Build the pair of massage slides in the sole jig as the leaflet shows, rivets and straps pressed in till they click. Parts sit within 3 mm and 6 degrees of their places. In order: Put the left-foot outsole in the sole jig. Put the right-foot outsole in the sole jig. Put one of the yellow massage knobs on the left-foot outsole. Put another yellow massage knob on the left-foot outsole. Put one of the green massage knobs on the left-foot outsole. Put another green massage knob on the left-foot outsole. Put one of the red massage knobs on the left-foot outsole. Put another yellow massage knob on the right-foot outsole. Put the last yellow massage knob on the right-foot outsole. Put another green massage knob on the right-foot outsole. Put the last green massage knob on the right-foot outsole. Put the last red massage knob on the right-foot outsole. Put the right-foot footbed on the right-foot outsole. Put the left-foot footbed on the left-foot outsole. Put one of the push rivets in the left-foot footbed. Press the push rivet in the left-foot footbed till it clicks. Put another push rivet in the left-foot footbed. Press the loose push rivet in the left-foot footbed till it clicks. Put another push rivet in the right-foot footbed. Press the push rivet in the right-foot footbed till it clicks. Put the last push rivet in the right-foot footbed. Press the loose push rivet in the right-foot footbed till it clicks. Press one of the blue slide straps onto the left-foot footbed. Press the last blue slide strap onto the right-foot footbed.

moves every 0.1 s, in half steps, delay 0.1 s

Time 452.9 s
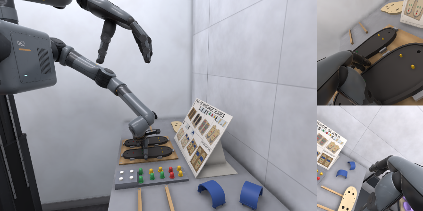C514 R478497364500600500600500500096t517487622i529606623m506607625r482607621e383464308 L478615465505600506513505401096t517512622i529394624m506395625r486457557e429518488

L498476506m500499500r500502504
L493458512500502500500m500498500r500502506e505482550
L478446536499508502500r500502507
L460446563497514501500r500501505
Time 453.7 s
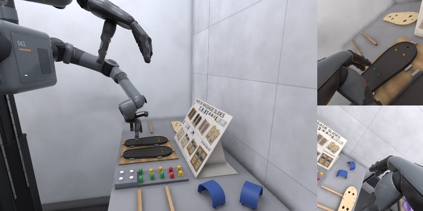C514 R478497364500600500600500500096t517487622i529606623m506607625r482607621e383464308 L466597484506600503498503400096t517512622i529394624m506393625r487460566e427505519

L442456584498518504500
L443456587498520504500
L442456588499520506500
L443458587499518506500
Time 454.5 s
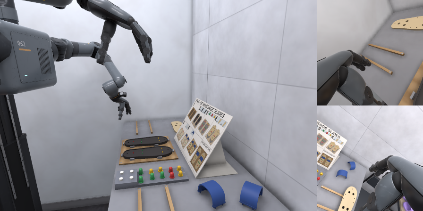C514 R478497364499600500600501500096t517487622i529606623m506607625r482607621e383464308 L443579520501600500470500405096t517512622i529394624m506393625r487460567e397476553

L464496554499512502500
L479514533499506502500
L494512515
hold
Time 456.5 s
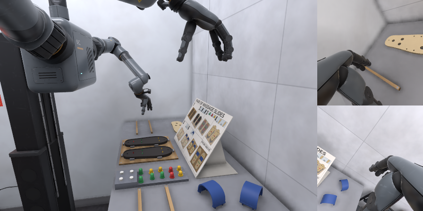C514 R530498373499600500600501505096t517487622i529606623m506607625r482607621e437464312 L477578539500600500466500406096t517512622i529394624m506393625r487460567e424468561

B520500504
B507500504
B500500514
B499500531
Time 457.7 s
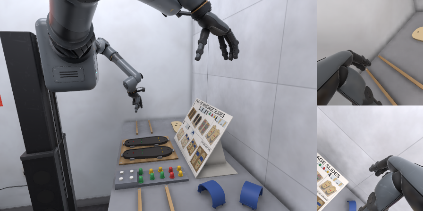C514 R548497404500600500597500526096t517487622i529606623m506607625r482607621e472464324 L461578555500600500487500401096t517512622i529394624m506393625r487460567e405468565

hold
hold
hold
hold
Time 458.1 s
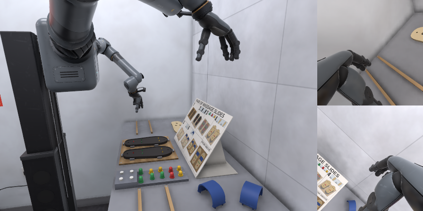C514 R548497404499600500597501526096t517487622i529606623m506607625r482607621e471464324 L462578555500600500486500401096t517512622i529394624m506393625r487460567e406468565

hold
hold
hold
Rr500499500
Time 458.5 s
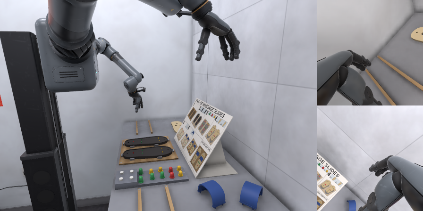C514 R548497403500600500597500526096t517487622i529606623m506607625r482607621e471464324 L462578554500600500486500401096t517512622i529394624m506393625r487460567e406468565

Rr502482501
Rr504452490
Rr505437462
Rr503454450
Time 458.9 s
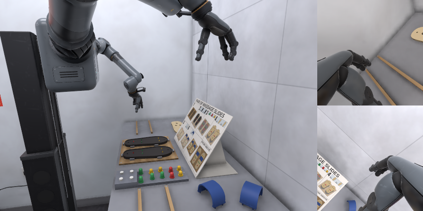C514 R548497403500600500597500526096t517487622i529606623m506607625r485573618e471464324 L462578555500600500486500401096t517512622i529394624m506393625r487460567e406468565

hold
Rr500497479
Rr500500492
Rt500502501i500498501m500498500r500500495
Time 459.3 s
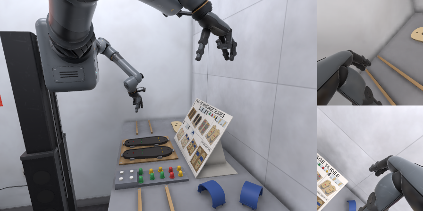C514 R548497403500600500597500526096t517487622i529606623m506607625r487540572e471464324 L462578555500600500486500401096t517512622i529394624m506393625r487460567e406468565

R493512501500494500500t500507502i499493501m500492500
R485526504500486500500t500511502i499489501m500488500
R477542508500476500500t500510501i499488500m500488500
R472552510500470500500t500512500i499489500m500488500
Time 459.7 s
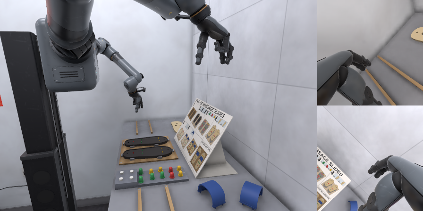C514 R546501404500600500594500533086t517495624i528597625m506598625r487540567e469463323 L462578555500600500486500401096t517512622i529394624m506393625r487460567e406468565

R469560511500468500500t500510500i499488500m500488500
R469562511500466500500t500511500i499488500m500488500
R468562513502464501500t500512500i499488500m500488500
R468564513502464501500t500511500i499488500m500488500
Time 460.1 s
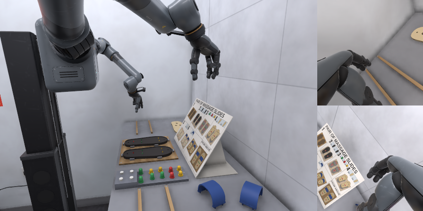C514 R539514407500600499583500556058t517508624i527582625m506583625r487540567e464460322 L462578555500600500486500401096t517512622i529394624m506393625r487460567e406468565

R467564512500464500500t500510500i499488500m500488500
R467562510500466500500t500509500i499488500m500488500
R467562512502466501500t500509500i499495500m500495500
R468564513502464501500t500510500i500496500m500495500
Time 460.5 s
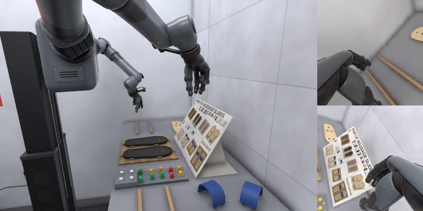C514 R532528409500600499565500576032t517520624i525568625m506569625r487540567e463461321 L462578555500600500486500401096t517512622i529394624m506393625r487460567e406468565

R468564513500464500500t500508498i500494498m500495498r500500499
R469562511500466500500t500501500i500498500m500498500r500499500
R469562511500466500500t500503499i500498500m500498500r500499500
R467562510500466500500t501516496i500494499m500494498r500500498
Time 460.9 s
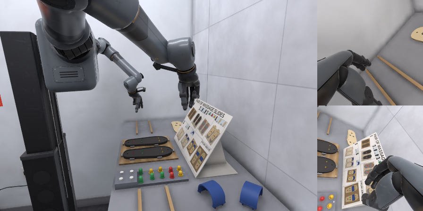C514 R526541412500600500545500589019t517528623i525563624m506564624r487540566e466467321 L462578555500600500486500401096t517512622i529394624m506393625r487460567e406468565

R467562512500464500500t499500500i500501500m500499500r500501500
R468562513500464500500t500498501m500502501
R468562513500466500500
R469562511500466500500r500500501
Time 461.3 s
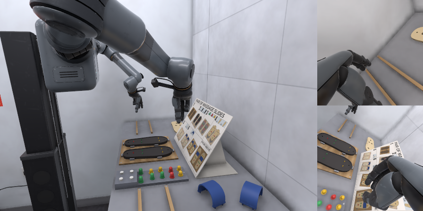C514 R519555415500600500519500598015t517532623i525563624m506563624r487540566e469478321 L462578555500600500486500401096t517512622i529394624m506393625r487460567e406468565

R469562511500464500500
R468562513500464500500t500499500e519542512
R468562513500466500500e519544517
R469562511500466500500
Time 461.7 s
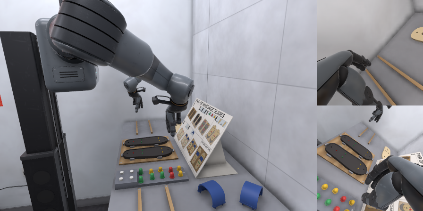C514 R511571418500600500489500599020t517529624i525565624m506565625r487540567e473488323 L462578555500600500486500401096t517512622i529394624m506393625r487460567e406468565

R467562510500464500500
R469562511501464498500
R468564513501466498500
R468566513500466500500
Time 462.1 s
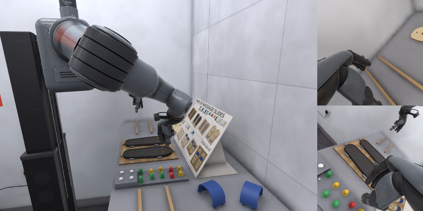C514 R504585420500600500462500593020t517529623i525565624m506565625r487540567e476499328 L462578555500600500486500401096t517512622i529394624m506393625r487460567e406468565

R471568511500468500500
R475570509498472499500
R482560505498480499500
R491544505500490500500
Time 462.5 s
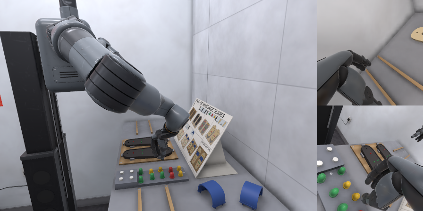C514 R498599422500600500444500583020t517529623i525565624m506565625r487540567e479510334 L462578555500600500486500401096t517512622i529394624m506393625r487460567e406468565

R496524500
R498506499
hold
hold
hold
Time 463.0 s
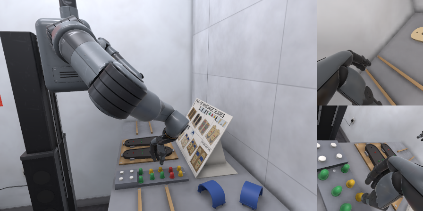C514 R497605423500600500440500580020t517529623i525565624m506565625r487540567e479514337 L462578555500600500486500401096t517512622i529394624m506393625r487460567e406468565

R505512498
R508524497
R505530498
R503530499
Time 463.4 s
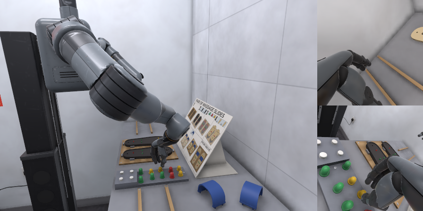C514 R498607422500600500440500580020t517529623i525565624m506565625r487540567e479515338 L462578555500600500486500401096t517512622i529394624m506393625r487460567e406468565

R502528501
R500522500
R500512500
hold
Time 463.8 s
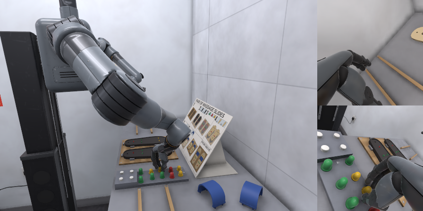C514 R498614422500600500440500580020t517529623i525565624m506565625r487540567e479519340 L462578555500600500486500401096t517512622i529394624m506393625r487460567e406468565

R500500500
hold
Rt500503500i500498500m500496500
Rt500505500i500496500m500494500
hold
Rt500504500i500496500m500494499
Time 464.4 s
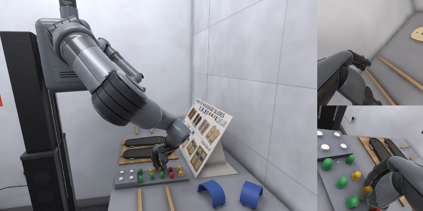C514 R498614422500600500440500580016t517531624i525563624m506562625r487540567e479519340 L462578555500600500486500401096t517512622i529394624m506393625r487460567e406468565

Rt500504500i500496500m500494499
Rt500499500i500496500m500497500
Rt500501500i500499500m500499500
Rt500508498i500498499m500497498r500500499
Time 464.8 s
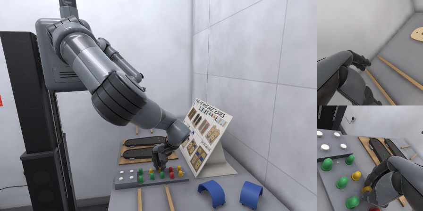C514 R498614422500600500440500580010t517533624i525559625m506558625r487540567e479519340 L462578555500600500486500401096t517512622i529394624m506393625r487460567e406468565

Rt501515495i500496498m500495497r500500497
Rt502518494i499494497m500493496
Rt502515495i499493498r500500497
Ri499492497m500491496r500500497
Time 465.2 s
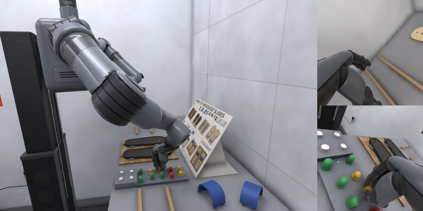C514 R498614422500600500440500580007t517535623i525560624m506558625r487541565e479519340 L462578555500600500486500401096t517512622i529394624m506393625r487460567e406468565

Rr500500497
Rr500500497
Rt501510497i500495499m500495498r500500497
R500496500
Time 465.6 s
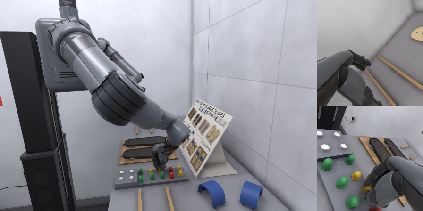C514 R498614422500600500440500580007t517535623i525559624m506557624r487541562e479519340 L462578555500600500486500401096t517512622i529394624m506393625r487460567e406468565

R500478500r500501497
R499460506t500510497
R498452530500508500500
R496452559500518500500r500501499e514494508
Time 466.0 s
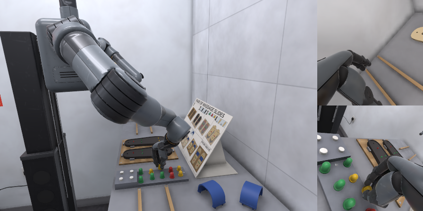C514 R499609423500600500440500580007t517535623i525560625m506557625r487541558e479517339 L462578555500600500486500401096t517512622i529394624m506393625r487460567e406468565

R497464584500524500500
R497482599500528500500
R497492603502530501500t501511497i500494498m500494497
R497496603502532501500t501512496i499493498m500493497
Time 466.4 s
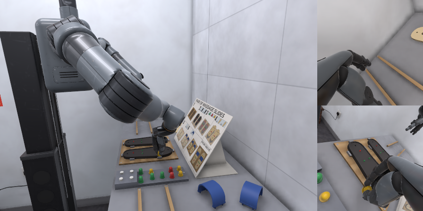C514 R498602437500600500452500588007t517535623i525559625m506558625r487542557e482519344 L462578555500600500486500401096t517512622i529394624m506393625r487460567e406468565

R498498601501532498500t501514495i499492497m500492496
R496500601501530498500t501515495
R495500602501530498500
R497500603501532498500t502515495
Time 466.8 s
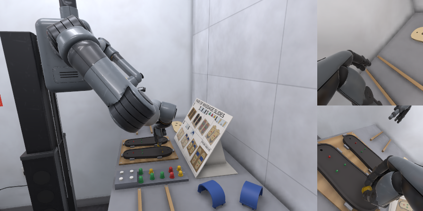C514 R498602462500600500476500597007t517535623i525559624m506557624r486542557e482530358 L462578555500600500486500401096t517512622i529394624m506393625r487460567e406468565

R498500601503532499500
R498500601503530499500
R497508592501528498500
R497516582501526498500
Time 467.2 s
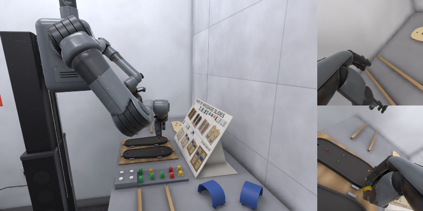C514 R498602485499600500500500600007t517535623i525559624m506557624r486542557e478540376 L462578555500600500486500401096t517512622i529394624m506393625r487460567e406468565

R499524554501518498500
R499526528501508498500
R499520508
Rt501512496i500494498m500493497
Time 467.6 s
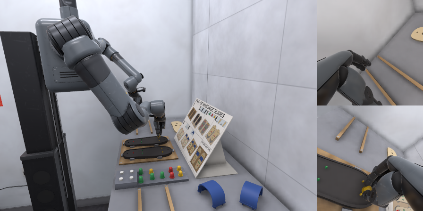C514 R497606498500600500513500599007t517535623i525559624m506557624r486542557e473544389 L462578555500600500486500401096t517512622i529394624m506393625r487460567e406468565

Rt501510497i500495498m500495498r500501499
hold
hold
R503504499
